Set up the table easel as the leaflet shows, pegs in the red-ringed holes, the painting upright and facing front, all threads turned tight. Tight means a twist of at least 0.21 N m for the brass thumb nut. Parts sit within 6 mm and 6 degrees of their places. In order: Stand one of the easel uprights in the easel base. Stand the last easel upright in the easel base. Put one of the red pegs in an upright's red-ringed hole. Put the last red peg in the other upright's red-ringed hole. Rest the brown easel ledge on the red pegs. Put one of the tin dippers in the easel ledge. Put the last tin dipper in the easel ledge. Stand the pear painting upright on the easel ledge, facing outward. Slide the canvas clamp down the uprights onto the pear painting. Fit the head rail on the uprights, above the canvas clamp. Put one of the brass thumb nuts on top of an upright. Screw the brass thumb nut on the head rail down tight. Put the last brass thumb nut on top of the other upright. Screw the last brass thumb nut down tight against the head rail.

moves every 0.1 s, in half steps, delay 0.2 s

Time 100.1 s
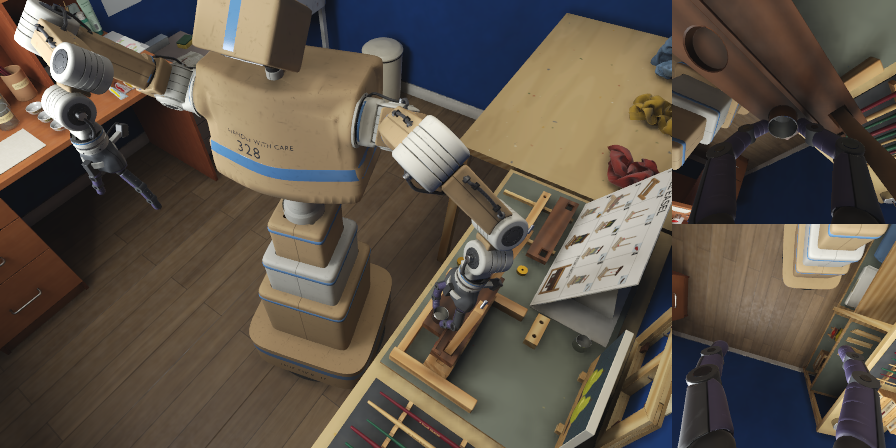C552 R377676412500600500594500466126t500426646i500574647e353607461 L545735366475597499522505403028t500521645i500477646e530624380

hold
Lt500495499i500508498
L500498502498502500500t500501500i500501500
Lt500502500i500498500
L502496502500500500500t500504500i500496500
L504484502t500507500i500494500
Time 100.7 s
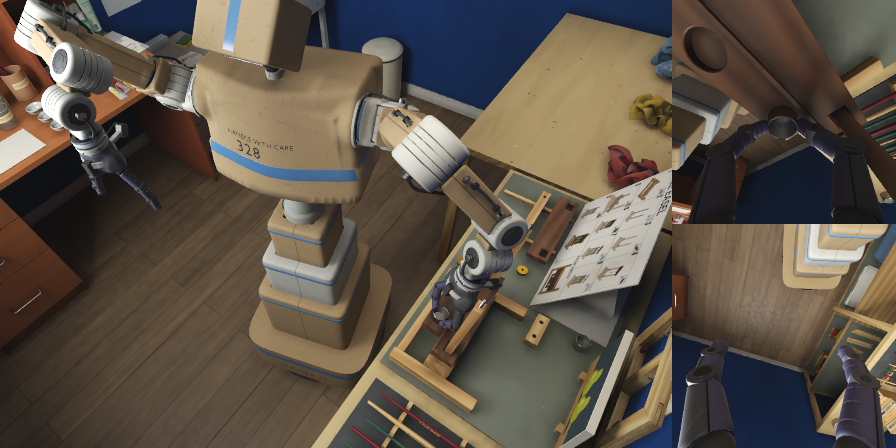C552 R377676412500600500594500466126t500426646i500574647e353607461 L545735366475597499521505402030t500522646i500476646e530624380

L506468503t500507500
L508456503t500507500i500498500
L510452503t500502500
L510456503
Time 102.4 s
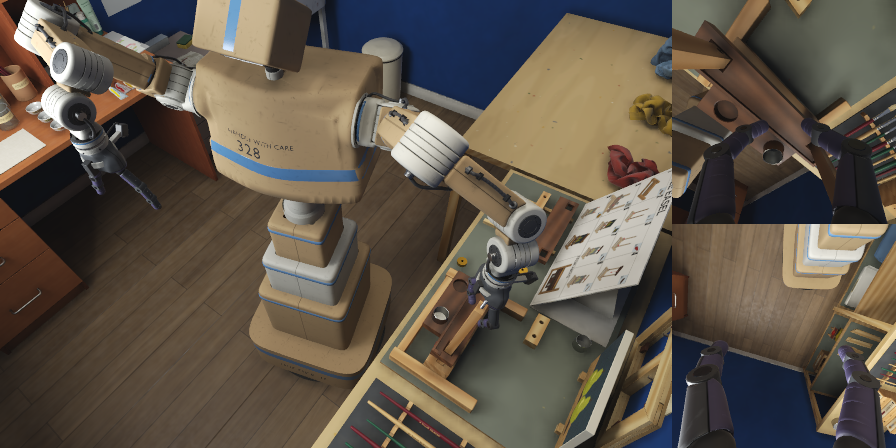C552 R377676412500600500594500466126t500426646i500574647e353607461 L570730364499600504519504402038t500528646i500474646e529626378

L604534492504506463500
L602536492504506463500e510568475
L600538494502506464500
L596540496503506466500
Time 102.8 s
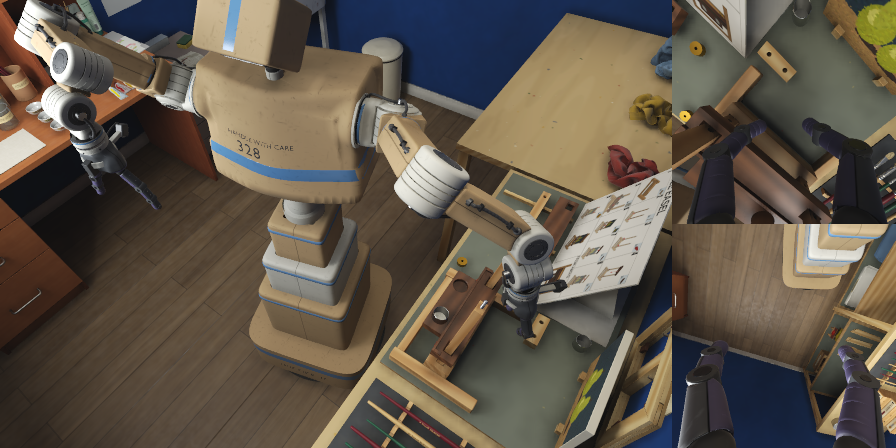C552 R377676412500600500594500466126t500426646i500574647e353607461 L591738362523597507515503401042t500530646i500471647e532639373

L597546500500508464500
L590552499498512464500
L581552502497512468500
L564548502498508476500
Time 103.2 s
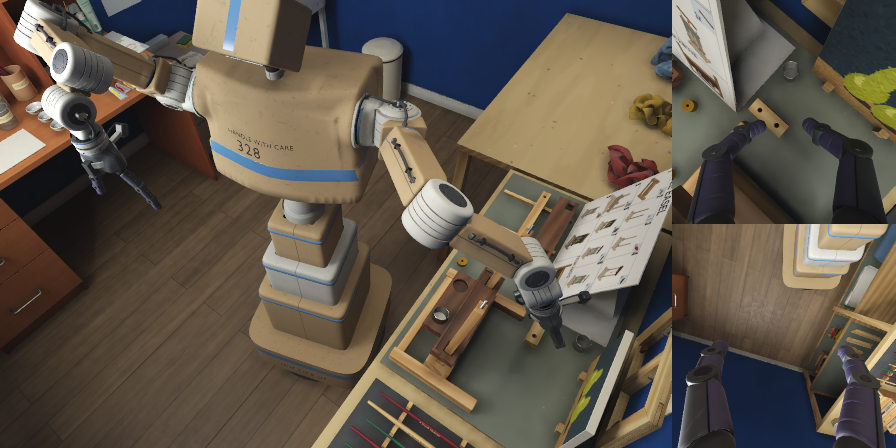C552 R377676412500600500594500466126t500426646i500574647e353607461 L612747361546588507511502401042t500530646i500471647e535656370

L545536504499504486500
L524524504497502494500
L511510505498502496500
L502502502
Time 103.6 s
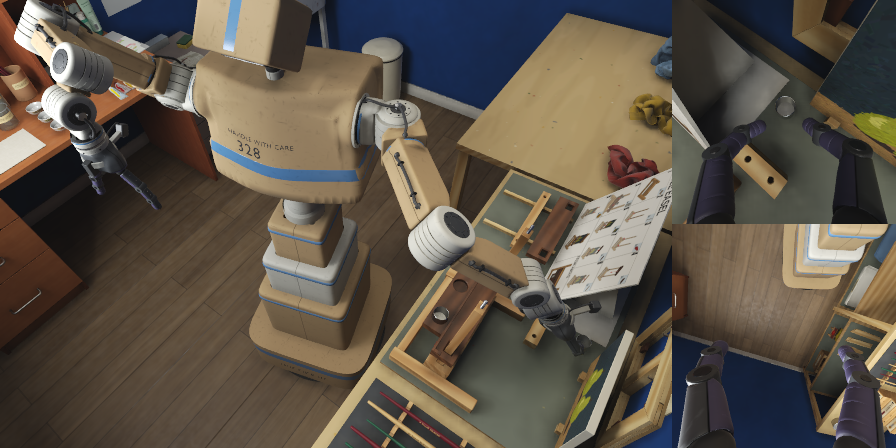C552 R377676412500600500594500466126t500426646i500574647e353607461 L625756361558581504506501400042t500530646i500471647e539668370

hold
hold
hold
L510512503
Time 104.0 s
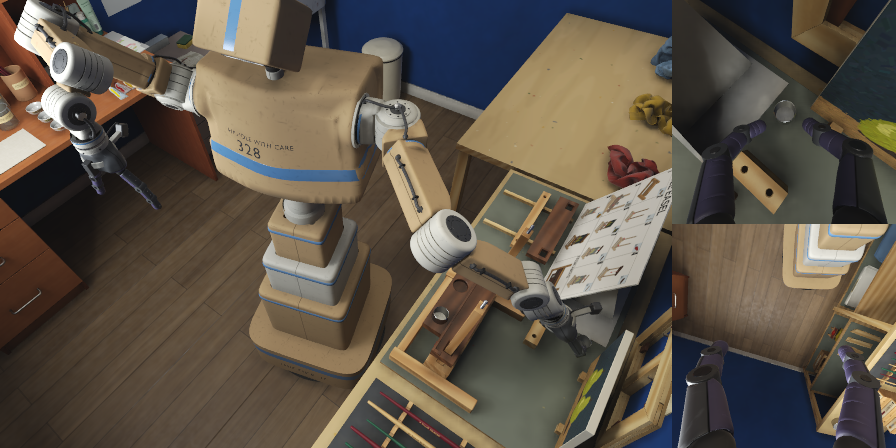C552 R377676412500600500594500466126t500426646i500574647e353607461 L626757361559581503505500400042t500530646i500471647e539669371

L520528502
L524532500500500502500
L520528500
L516522502
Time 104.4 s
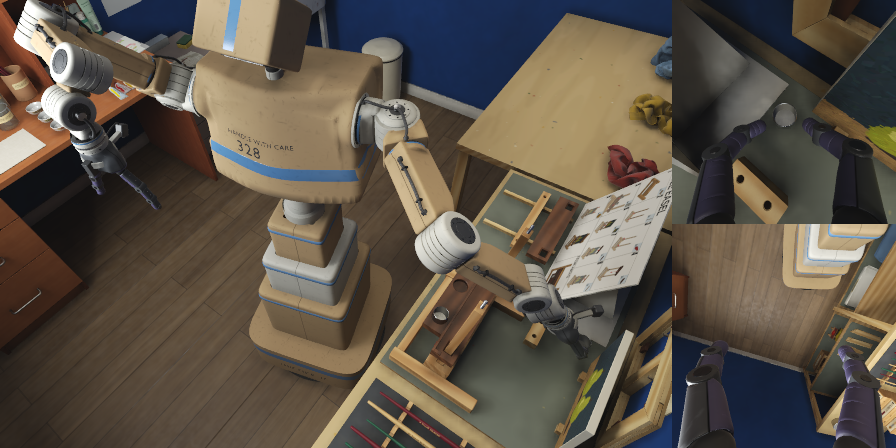C552 R377676412500600500594500466126t500426646i500574647e353607461 L629762361559581503505500400042t500530646i500471647e543674372

L513518505t500495500i500505500
L508508503t500490500
L502500502500502500500i500505500
Lt500495500i500505500
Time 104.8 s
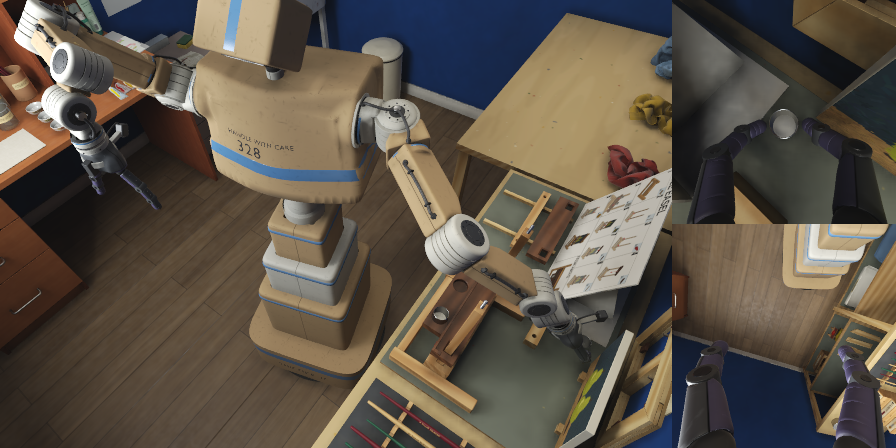C552 R377676412500600500594500466126t500426646i500574647e353607461 L632767361558581503505500400035t500526646i500474647e547677374

Lt500499499i500503499
Lt500496498i500510497
Lt500491497i500515495
Lt500489497i500516495
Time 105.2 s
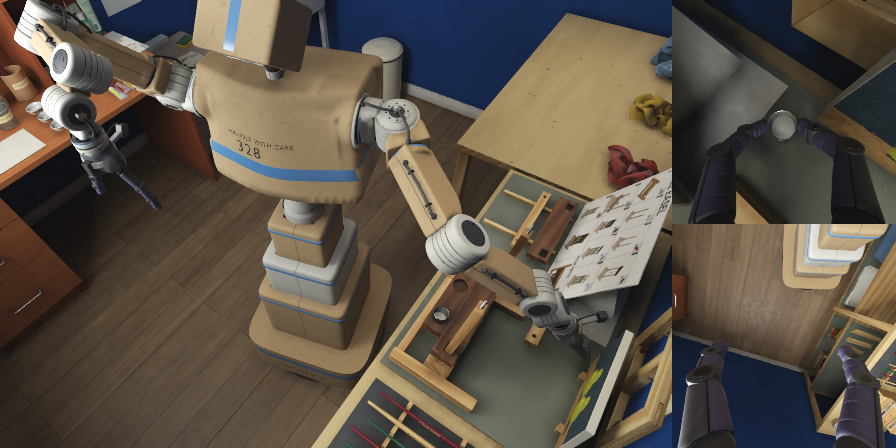C552 R377676412500600500594500466126t500426646i500574647e353607461 L632767361558581503505501400030t500523646i500476646e547677374

hold
L498494502
L492478503
L482458502t500489496
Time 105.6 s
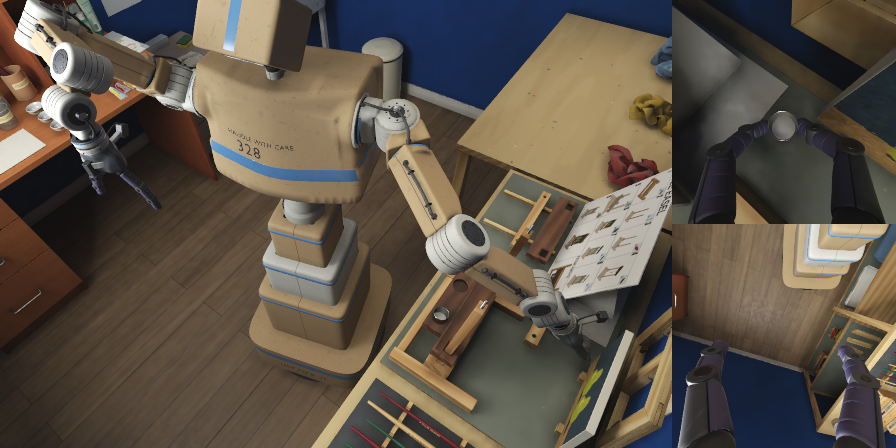C552 R377676412500600500594500466126t500426646i500574647e353607461 L632767361558581503505500400028t500522646i500477646e547677374

L470440501e466448481
L462430502e458438482
L470420503e463434488
L482418502500498500500
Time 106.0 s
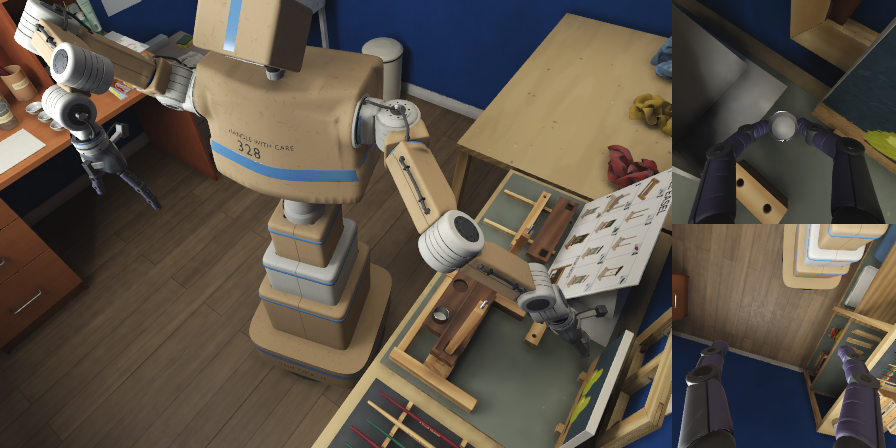C552 R377676412500600500594500466126t500426646i500574647e353607461 L628758360558581503504500400028t500521646i500477646e543671372

L492434503
L498452502
L500474502
L500488502
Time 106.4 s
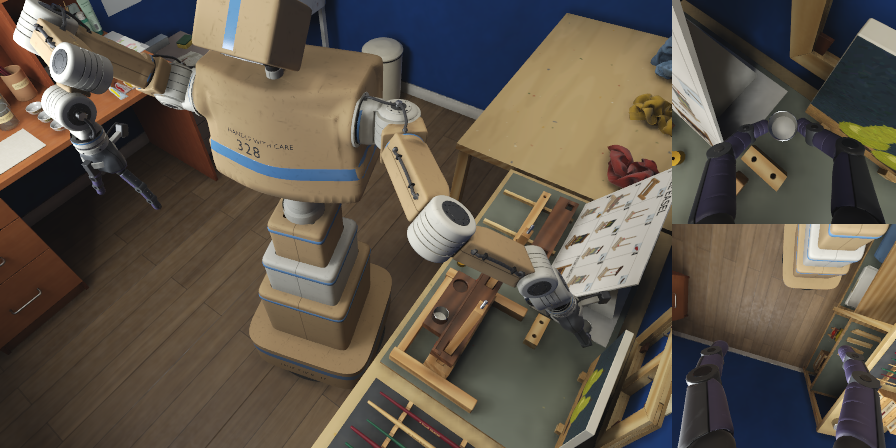C552 R377676412500600500594500466126t500426646i500574647e353607461 L625743361558581503505500400028t500521646i500477646e536658370

hold
hold
R498494504 L498494504
R498486504e506490497 L498484504e492502499
R498472504e506474497 L498468502e488498497
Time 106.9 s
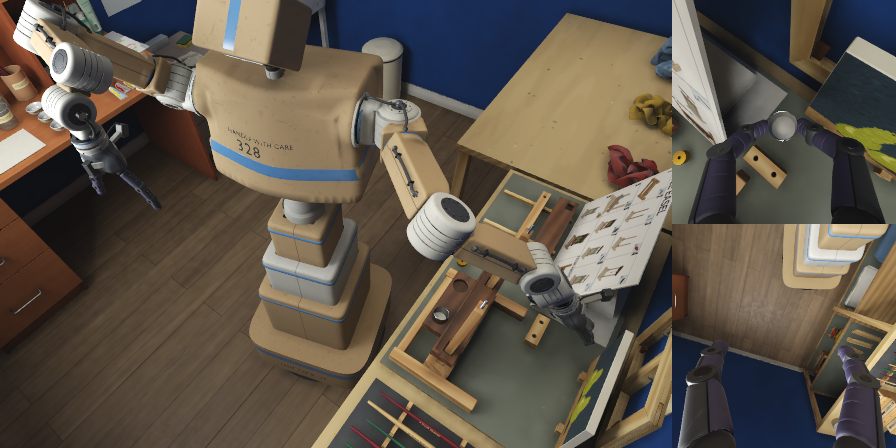C552 R377676412500600500594500466126t500426646i500574647e353607461 L625742361558581503505500400028t500521646i500477646e536657370

R498458504e506460497 L498456502e488486499
R498446504e508454497 L498446502e490474499
R500448504e508454495 L498446502e492472501
R500450502e506454495 L500446502e494470501
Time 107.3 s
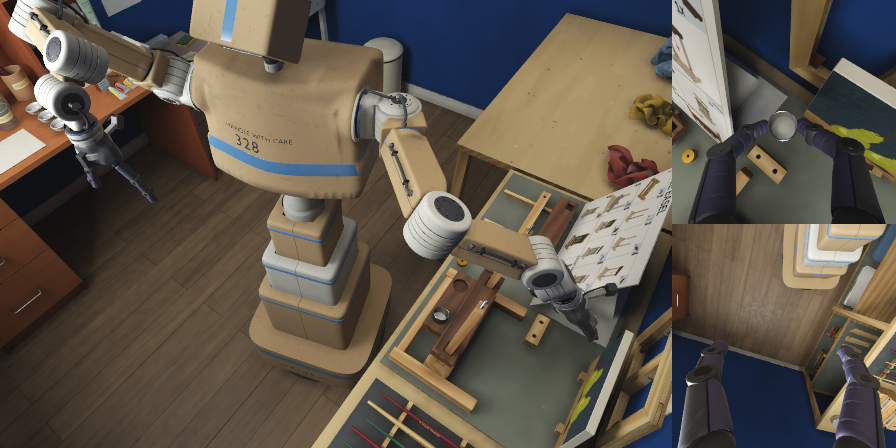C552 R377668412500600500594500466126t500426646i500574647e354600462 L624734361558581503505500400028t500521646i500477646e534654370

R498454502e504456496 L500452502e496470500
R498456502e502458496 L498454502e496470500
R498456504e502458496 L498454502e496468500
R498458504e502458496 L498454502e496470500
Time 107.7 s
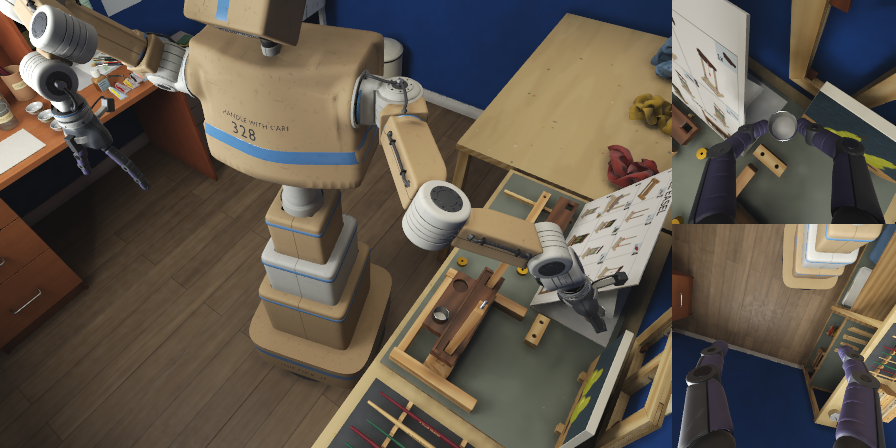C552 R377658412500600500594500466126t500426646i500574647e354590462 L625724361558581503505500400028t500521646i500477646e533647370

R498454504e504458496 L498454504e496468500
R498454504e504458496 L500452504e496468500
R498456504e504458496 L500454504e496470500
R498460504e502460496 L498456502e496474500
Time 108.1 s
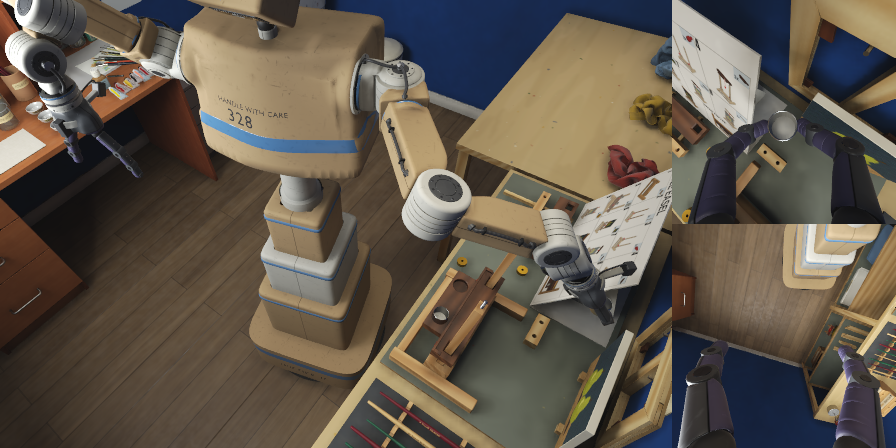C552 R377651412500600500594500466126t500426646i500574647e354584462 L625717360558581503505500400028t500521646i500477646e532642370

R498460502e501460494 L498458502e496476502
R498470502e495464492 L498468504e498482502
R500482502 L500480504e496494504
hold
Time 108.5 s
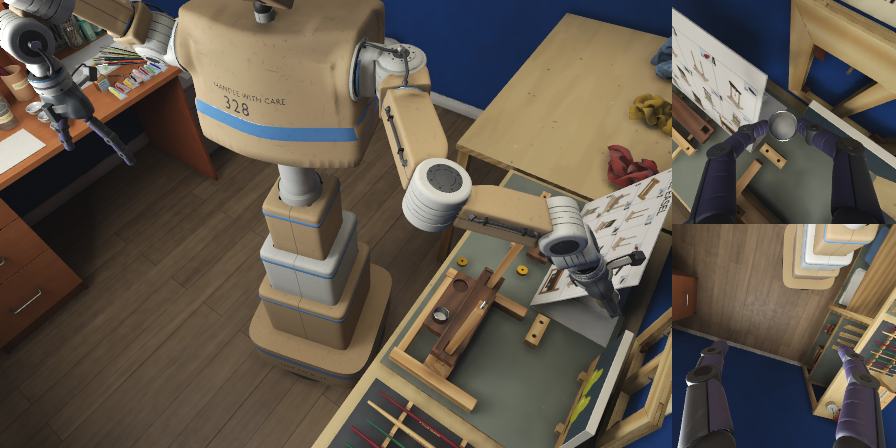C552 R377642412500600500594500466126t500426646i500574647e354573462 L625708361558581503505500400028t500521646i500477646e532636370

hold
hold
hold
hold
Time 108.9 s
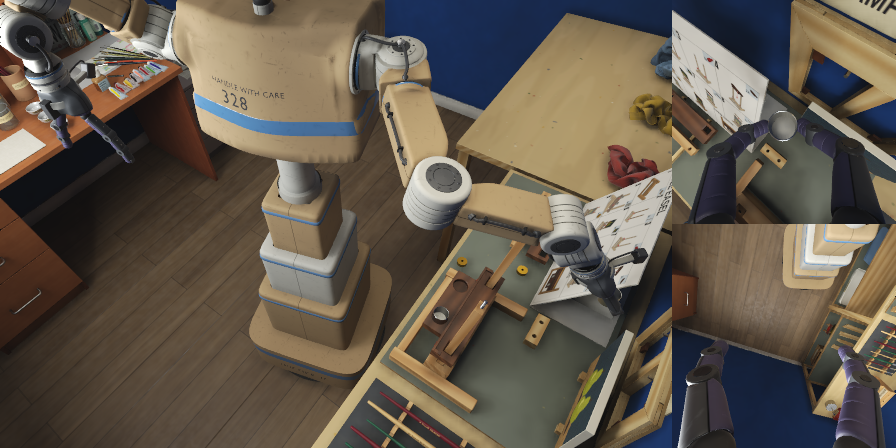C552 R377642412500600500594500466126t500426646i500574647e353572461 L625707361558581503505500400028t500521646i500477646e532636370

B498502494
B492506481
B485511465
L501496506 B479516449
R503496510 B474520438
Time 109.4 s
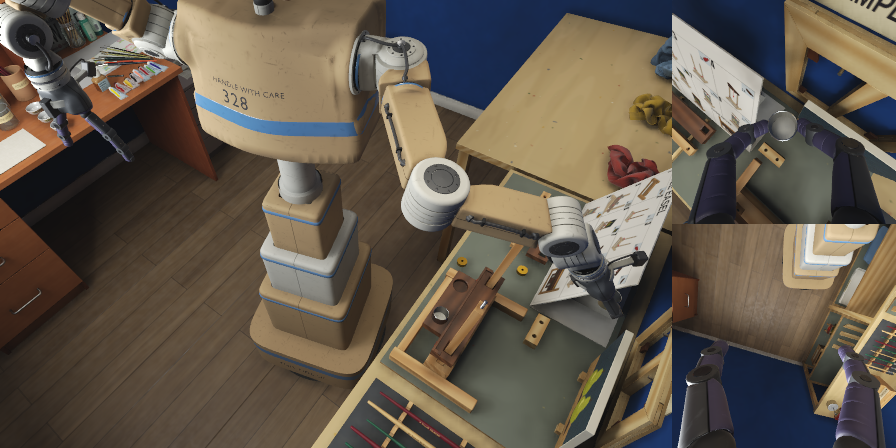C552 R376642415500600501593500463126t500426646i500574647e356572469 L623707356559581501502500400028t500521646i500477646e530636369

B471523429
B470524427
B472523430
B474521437
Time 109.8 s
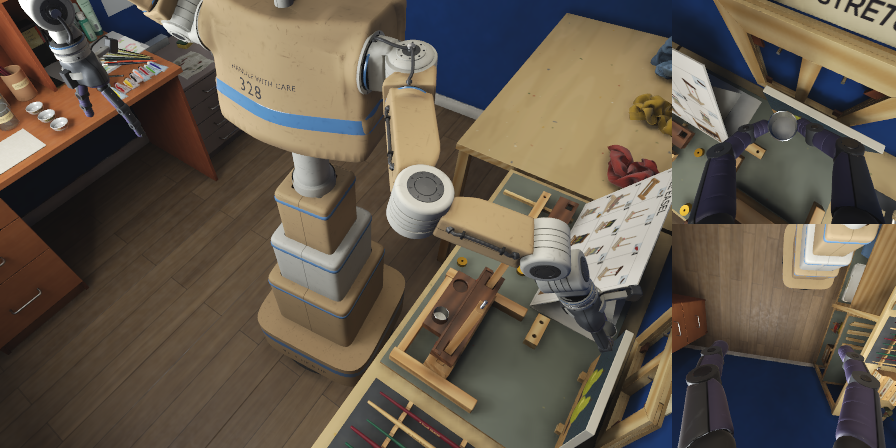C552 R380641439500600500584500447126t500426646i500574647e370572496 L611707336558581491484500401028t500521646i500477646e522636365

B478517448
B484512463
B492506482
hold
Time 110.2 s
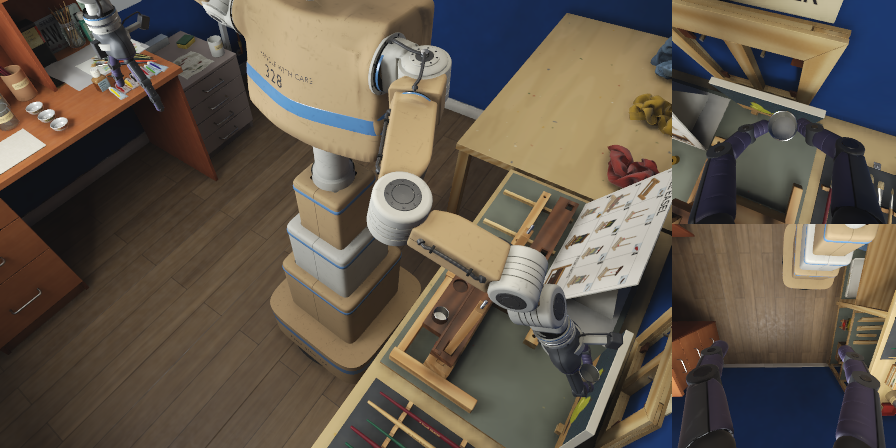C552 R387641459500600500574500433126t500426646i500574647e384572515 L598708319555581481467500405028t500521646i500477646e515636362

hold
hold
hold
hold
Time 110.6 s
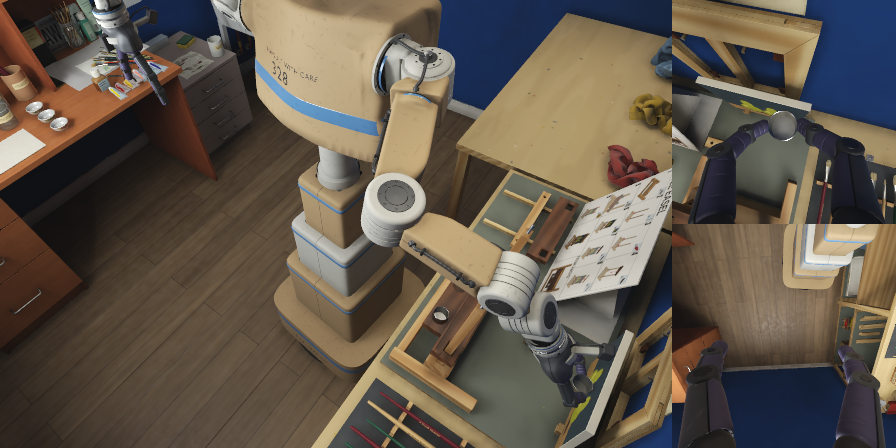C552 R387642461500600500573500432126t500426646i500574647e386572516 L595707317555581480466500406028t500521646i500477646e514636362

hold
hold
hold
L495498527500492504500
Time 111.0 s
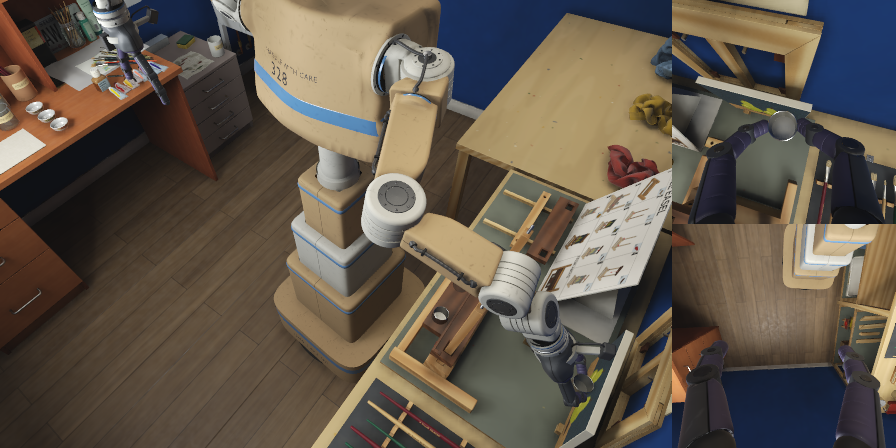C552 R388641461500600500573500432126t500426646i500574647e386572516 L596707317555581480466500406028t500521646i500477646e515636362

L491500553501482508500
L486500578501472512500
L481502592503466514500
L478504605505464514500
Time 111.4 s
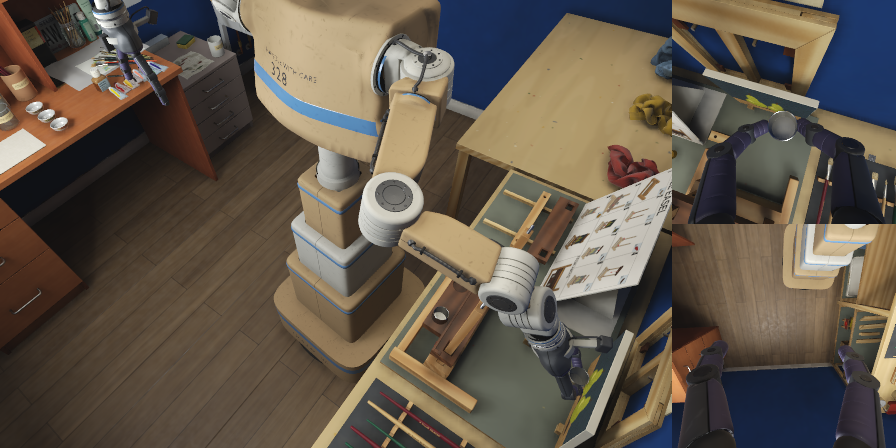C552 R388642461500600500573500432126t500426646i500574647e386572516 L595708324553583485473499404028t500521646i500477646e512634363

L476504607505462514500
L474502605505460510500
L468504608505460506500
L456510605506460499500
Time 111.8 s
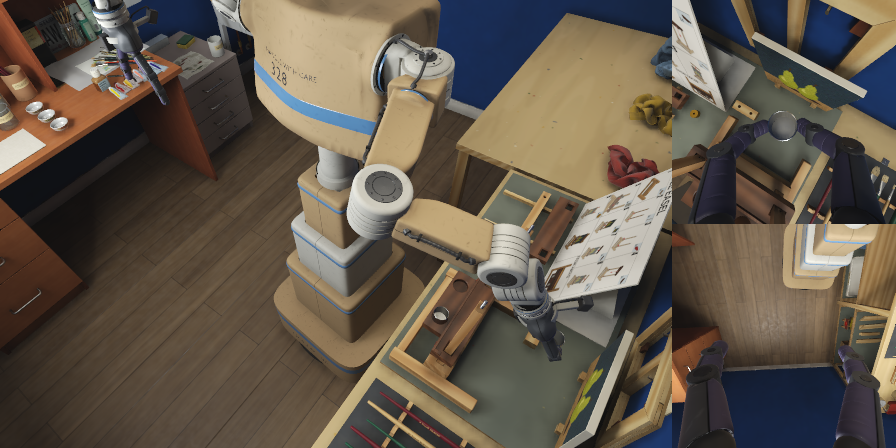C552 R388642461500600500573500432126t500426646i500574647e386572516 L590709344547588500499500400028t500521646i500477646e508631364

L442518600508460495500
L430526589507462493500
L426530582507466493500e441512538
L422534580507466493500e442508542
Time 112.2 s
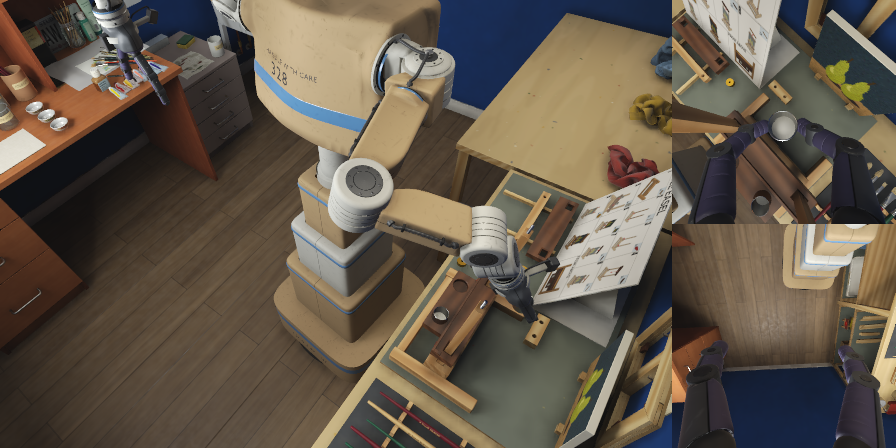C552 R388642461500600500573500432126t500426646i500574647e386572516 L580713365546587516526503404028t500521646i500477646e497633370

L425534576507468493500
L440544562507474493500
L454552547506480495500
L476548524
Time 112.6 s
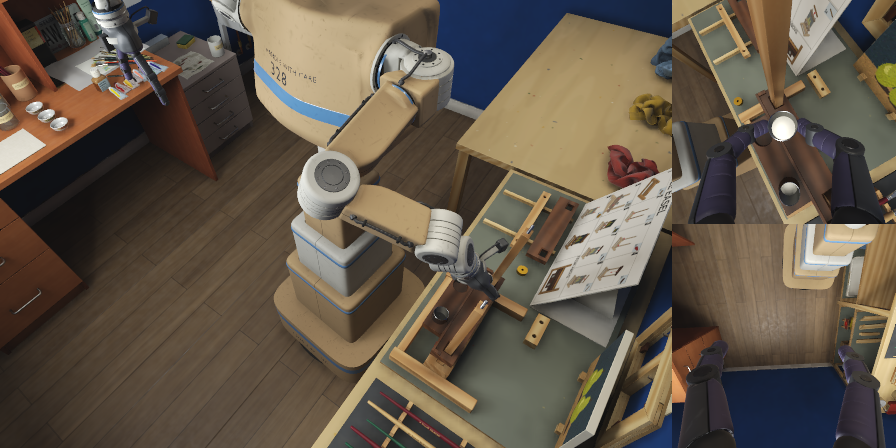C552 R388642461500600500573500432126t500426646i500574647e386572516 L564720381545584530548505412028t500521646i500477646e487636378

L491536511500496502500
L498518504
hold
hold
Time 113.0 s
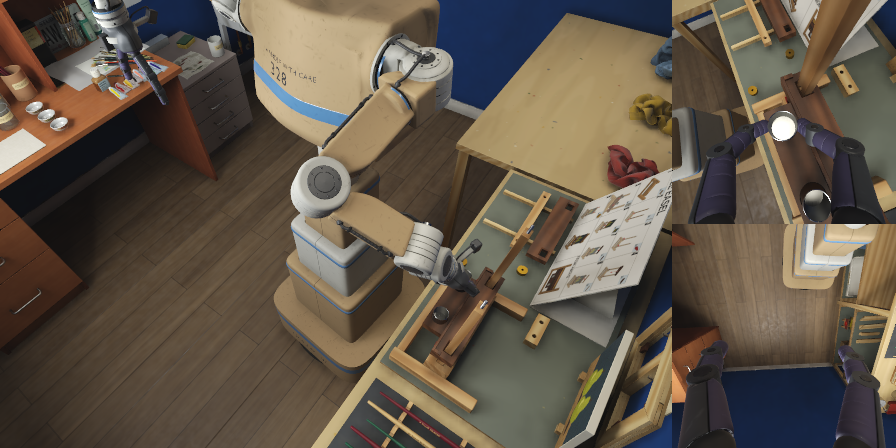C552 R388642461500600500573500432126t500426646i500574647e386572516 L560729385544583534554506416028t500521646i500477646e486641379

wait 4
L502498502
hold
L502498502
L502498502
hold
L502500502
L502508502500500498500
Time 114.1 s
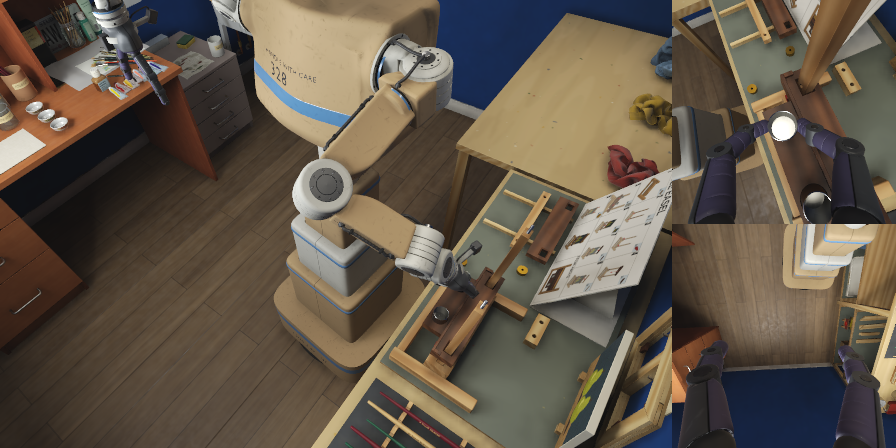C552 R388642461500600500573500432126t500426646i500574647e386572516 L560729385544583534554506416028t500521646i500477646e487641379

L502516502500500496500
L502518502
L502514502
L500514504
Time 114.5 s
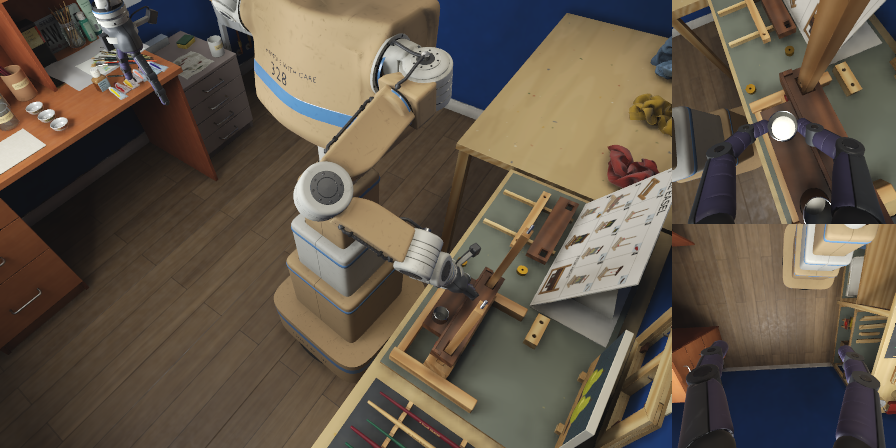C552 R388642461500600500573500432126t500426646i500574647e386572516 L560732385545582534554505416028t500521646i500477646e487644380

L500512502
L500508502
hold
hold
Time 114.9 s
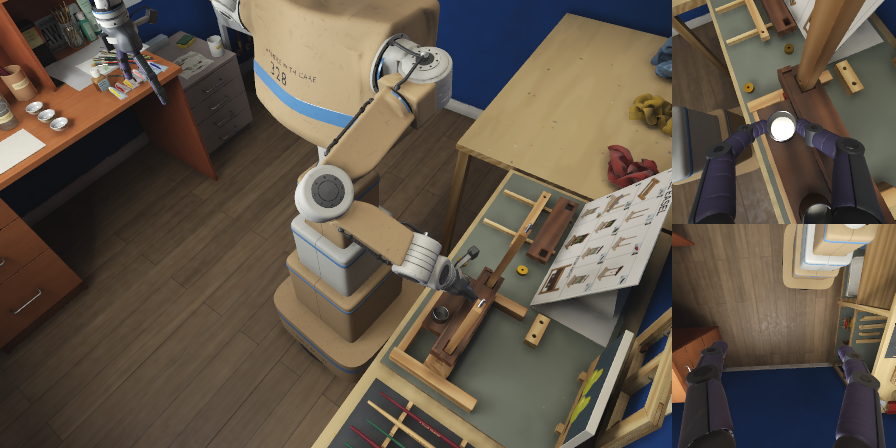C552 R387642461500600500573500432126t500426646i500574647e386572516 L560734385546582534554505416028t500520645i500476646e487645380

hold
hold
Lt500496499i500509498
Lt500501500i500501500
Lt500502500i500498500
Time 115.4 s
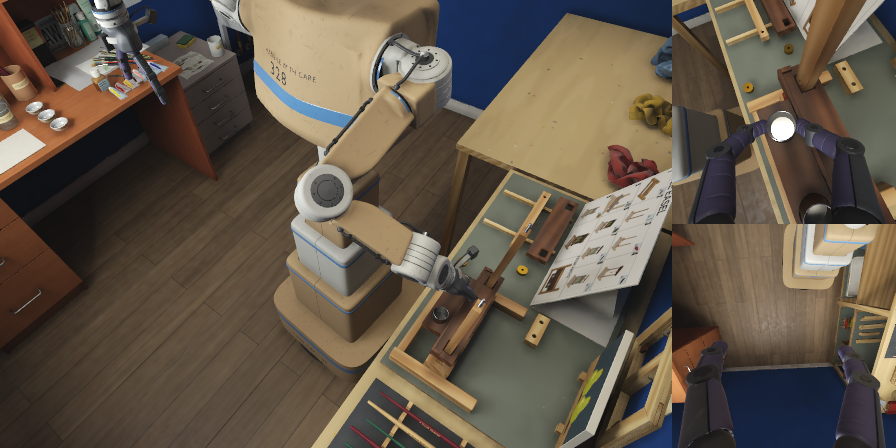C552 R387642461500600500573500432126t500426646i500574647e386572516 L560734385546582534554504416028t500520645i500475646e487645380

L500504500t500504501i500496500
L494492497t500505501i500496500
L487476491500500500500t500505501
L483462488t500505501i500500499
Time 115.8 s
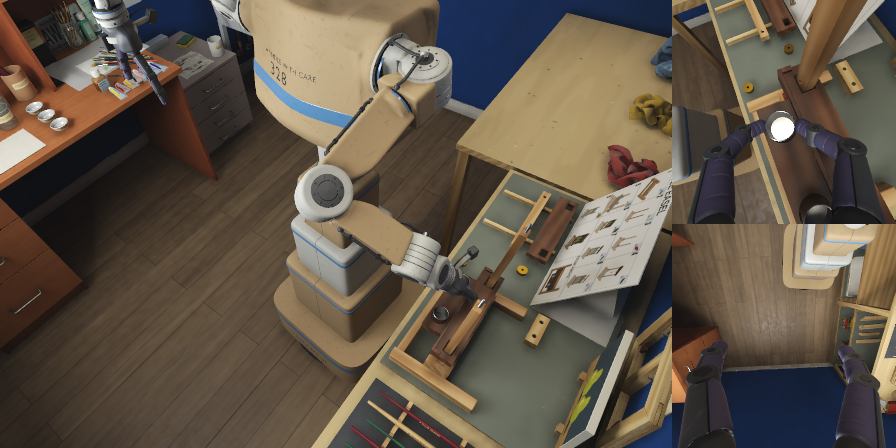C552 R388642461500600500573500432126t500426646i500574647e386572516 L560734385546582534554505416035t500522645i500471647e487645380

L481456486t500504501i500501500
L483460488t500504501i500501500
L485468491
L492482497i500499500
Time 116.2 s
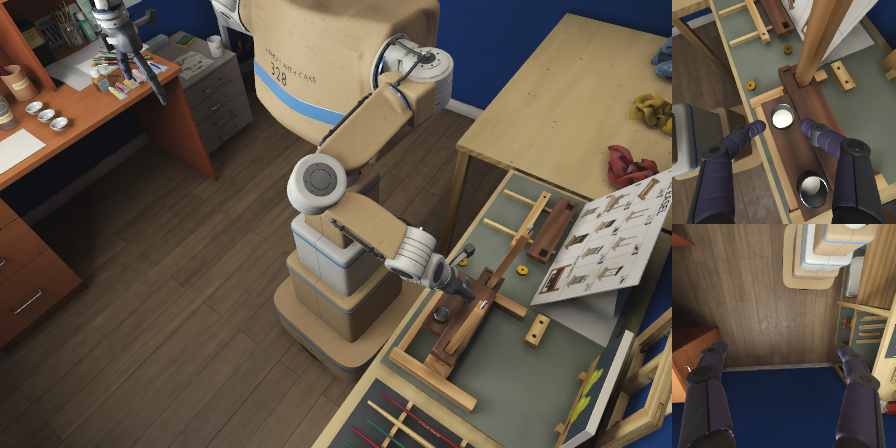C552 R388642461500600500573500432126t500426646i500574647e386572516 L556726382546582534554504416040t500528646i500471646e484638381

L498492500t500501500
hold
hold
L519490492494498501500t500495500i500505500
L540478478486494503500
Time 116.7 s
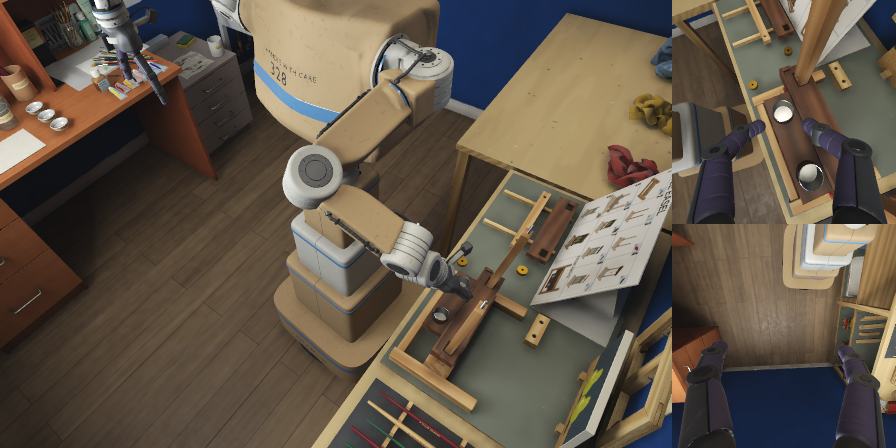C552 R388642461500600500573500432126t500426646i500574647e386572516 L555724381546582534554504416043t500530646i500470647e483636382

L561468464480492506500t500495500
L578462452475490507500t500499500i500501500
L585462445472490505500t500496499i500506499
L586462437472490503500t500499500i500503500e573466451
